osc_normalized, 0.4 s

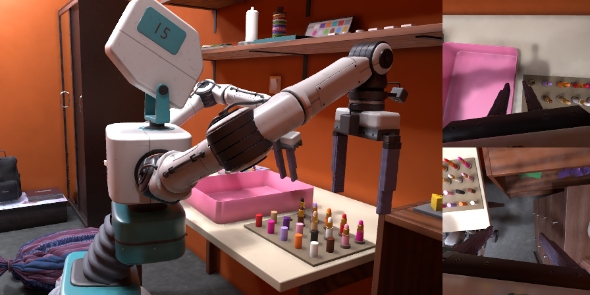R 389 -470 246, 0 0 -100, 0 -100 0, 128. L 532 88 141, 31 15 -94, 42 -91 0, 35. Base. Camera -87 -1075 463, 30 94 -17, 95 -30 2

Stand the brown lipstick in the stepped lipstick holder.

[0.000, 0.000, 0.000, 0.000, 0.000, 0.000, -1.00, -0.067, -0.543, -0.120, 0.000, 0.000, 0.000, 0.45, 0.000, 0.000, 0.000]
